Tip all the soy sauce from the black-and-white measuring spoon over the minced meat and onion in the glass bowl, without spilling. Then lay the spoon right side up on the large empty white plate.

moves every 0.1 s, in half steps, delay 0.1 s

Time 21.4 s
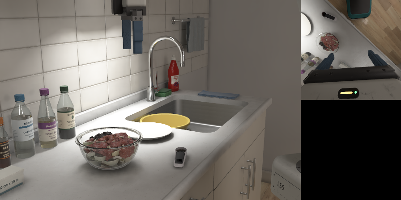C514 R489526469501600500526500403110e580463455

hold
R504508505502498499500
R510518512505492496493
R520538525509484492500
R532556539514478489484
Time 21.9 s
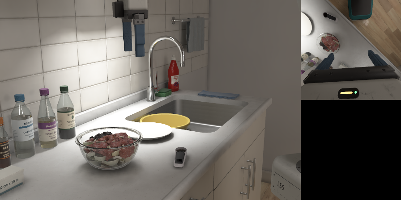C514 R490530471503600504531502405108e580463456

R538572546516472484500
R539576551517470483488
R538578552517470483500
R539578551519468485492
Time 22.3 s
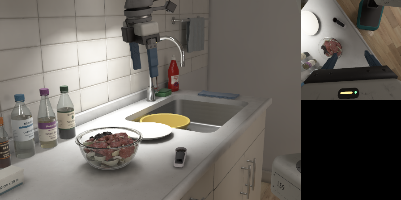C514 R498545481513598516550508414087e580463456

R538578549519468485500
R537578548519468485491
R534578547519470485500
R534580547517470483492
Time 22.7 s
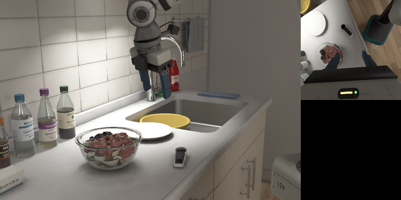C514 R506562491518593532569511429070e577464457

R532580546517468483500
R532580546519468485494
R531578544519470485500
R530578543519470485500
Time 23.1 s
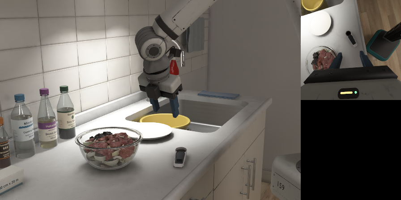C514 R513578501519586547585510448056e571466459

R529580541519468485500
R529582541519468485500
R527580540517470483500
R525576537517470483500
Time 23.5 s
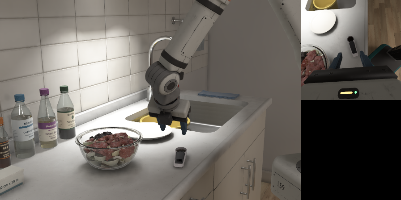C514 R518595509516577561595505468056e560472462

R519564529515474487500
R514546520511482491500
R507524512506490495500
R505510506
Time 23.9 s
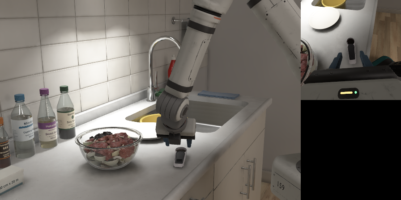C514 R521605514513571569598500482056e551478465

hold
hold
R498500501
R501508507
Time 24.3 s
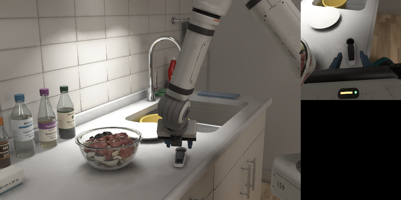C514 R522605514513571570598500483056e551478465

R503518516
R506530529
R506538536
R506542536500498500500
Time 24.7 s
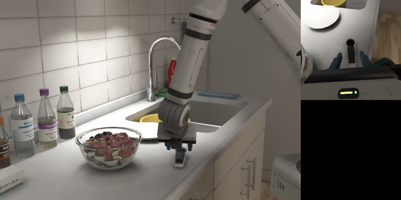C514 R523611519513571570598500482056e547482469

R504538530
R503530523
R504526515
R502518509
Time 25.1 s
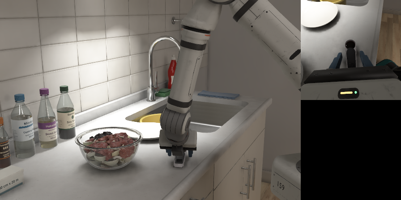C514 R523618524512571570599500483056e543487474

R501512504
hold
R500502500
hold
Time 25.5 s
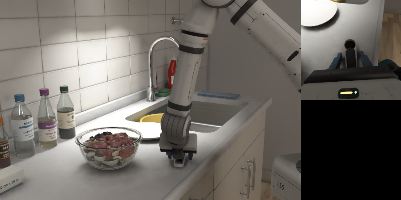C514 R523619525512571570599500483056e542488475

R500500500500500500474
hold
hold
hold
hold
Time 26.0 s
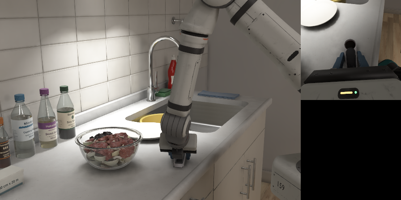C514 R523619525512571570599500483037e542489475

hold
hold
hold
R500492500500500500490
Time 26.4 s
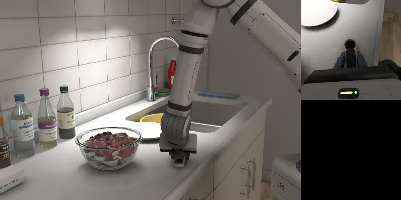C514 R523619525512571570599500483037e542489475

R500482500
R499466498498500501500
R496450498496500501500
R492434496490502503500
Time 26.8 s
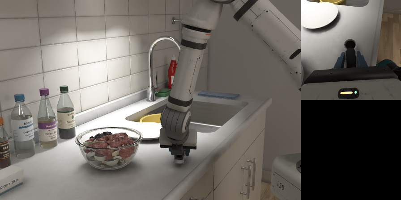C514 R523613525512572569599500484036e547484474

R485422494484506503500
R471414490483510504500
R459416487483512504500
R442426483488516502500
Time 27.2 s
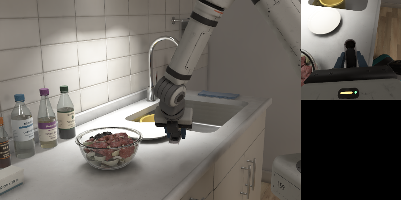C514 R518597523513579559597500477036e560473470

R428438479494518499500
R416456473499518498500
R409470471500516500500
R406484471501516502500
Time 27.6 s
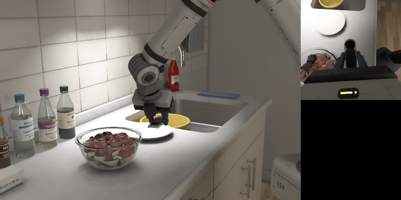C514 R501587518521581555594499466036e555476467

R405492472501516502500
R405500472500514500500
R405504472500514500500
R406508471500512500500
